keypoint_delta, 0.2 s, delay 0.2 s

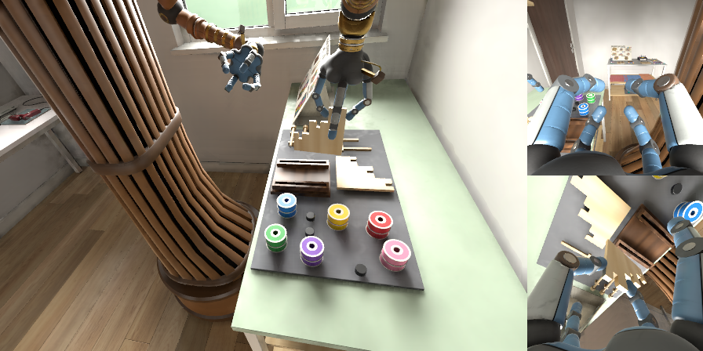R 180 380 680, -8 100 2, -94 -8 33, 46, tips 0 -32 178, 116 0 177, 0 33 179, -116 0 176. L -121 295 822, -18 0 -98, -70 -71 12, 55, tips 0 38 179, 37 0 179, 0 -37 179, -37 0 179. Base. Camera 602, -7 66 75, 99 11 0

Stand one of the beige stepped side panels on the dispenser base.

R458511498484499511509500487t500507497i500500499m500488495r500500500 L500499499497498501503504500t500500500i500500500m500500500r500500500 B500500500
